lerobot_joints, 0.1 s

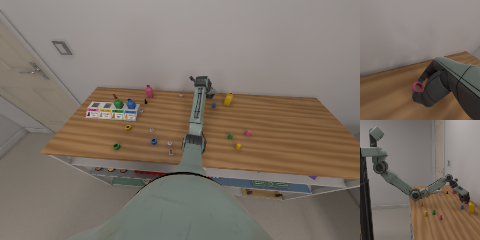R joints 6 44 78 -17 -86 47, 832 -118 41, 21 16 -97, 61 -79 0, 17, tips 19 30 148, 20 80 150, 8 54 76, -13 51 68. Torso joints 542. Base. Head 5 50. Camera 106 6 638, 64 5 -77, 8 -100 0
{"j1.pos": 6.4, "j2.pos": 43.8, "j3.pos": 78.1, "j4.pos": -16.9, "j5.pos": -85.6, "j6.pos": 46.5, "grip.pos": 15, "thumb_x.pos": 19.4, "thumb_y.pos": 30.4, "thumb_z.pos": 148.3, "index_x.pos": 20.2, "index_y.pos": 79.6, "index_z.pos": 150.1, "middle_x.pos": 8.5, "middle_y.pos": 54.0, "middle_z.pos": 76.1, "ring_x.pos": -13.3, "ring_y.pos": 50.8, "ring_z.pos": 67.9, "t1.pos": 542.2, "forward.pos": 0.0, "left.pos": 0.0, "turn_left.pos": 0.0, "pan.pos": 4.6, "tilt.pos": 50.4}

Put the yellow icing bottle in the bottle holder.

{"j1.pos": 5.4, "j2.pos": 41.4, "j3.pos": 81.8, "j4.pos": -17.3, "j5.pos": -87.5, "j6.pos": 46.8, "grip.pos": 2, "thumb_x.pos": 19.7, "thumb_y.pos": 39.5, "thumb_z.pos": 146.3, "index_x.pos": 21.4, "index_y.pos": 71.0, "index_z.pos": 148.3, "middle_x.pos": 8.4, "middle_y.pos": 54.0, "middle_z.pos": 76.0, "ring_x.pos": -13.3, "ring_y.pos": 50.8, "ring_z.pos": 67.8, "t1.pos": 542.2, "forward.pos": 0.0, "left.pos": 0.0, "turn_left.pos": 0.0, "pan.pos": 4.7, "tilt.pos": 50.4}
